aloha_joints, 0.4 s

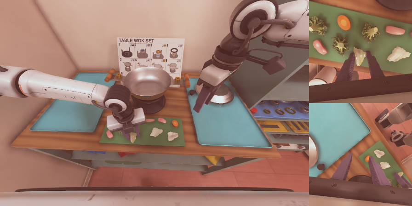R joints 113 46 -100 115 -72 90 28, 395 -181 188, 0 0 -100, -64 77 0, 49. L joints 93 32 -108 122 -96 74 -73, 343 101 22, 0 0 -100, 30 -95 0, 35. Torso joints 379. Base. Head 0 50. Camera 147 0 494, 64 0 -77, 0 -100 0
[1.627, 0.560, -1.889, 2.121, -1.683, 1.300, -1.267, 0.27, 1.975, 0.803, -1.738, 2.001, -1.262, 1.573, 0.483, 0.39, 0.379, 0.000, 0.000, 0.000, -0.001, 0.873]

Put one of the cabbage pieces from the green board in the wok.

[1.651, 0.566, -1.871, 2.130, -1.651, 1.317, -1.272, 0.00, 1.877, 0.740, -1.727, 2.006, -1.349, 1.527, -0.083, 0.39, 0.380, 0.000, 0.000, 0.000, 0.000, 0.873]
